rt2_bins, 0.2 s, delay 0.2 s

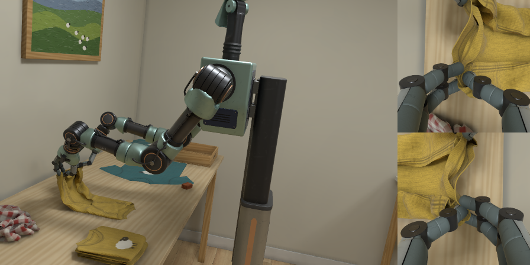R 657 -51 141, 40 40 -82, 89 5 46, 0, tips 0 -3 142, 12 3 144, -12 5 145. L 655 60 139, 42 -39 -82, -89 3 -46, 0, tips 0 7 143, 12 -8 145, -12 -7 145. Base. Camera -82 1361 646, 16 -97 -19, -98 -19 12

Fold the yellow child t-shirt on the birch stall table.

0 127 128 128 128 128 128 255 128 128 128 128 128 128 128 128 128 128 128 128 128 128 128 255 128 128 128 128 128 128 128 128 128 128 128 128
